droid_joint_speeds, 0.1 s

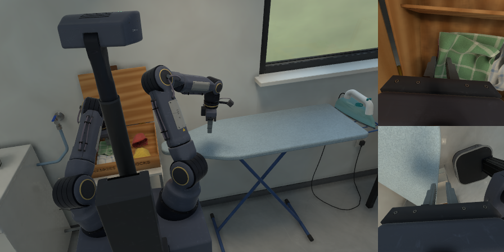R joints -45 41 -98 104 -147 -72 46, 375 -364 1042, 0 9 -100, -97 24 2, 22. L joints -24 69 -45 61 27 48 78, 673 164 877, 23 0 -97, -97 2 -23, 22. Torso joints 539. Base. Camera -679 -96 1745, 84 -13 -53, -20 -98 -7

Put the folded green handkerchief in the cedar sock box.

[0.00, 0.00, 0.00, 0.00, 0.00, 0.00, 0.00, 0.80, 0.05, -0.02, 0.06, 0.03, 0.05, -0.21, -0.07, 0.80, 0.000, 0.000, 0.000, 0.00]
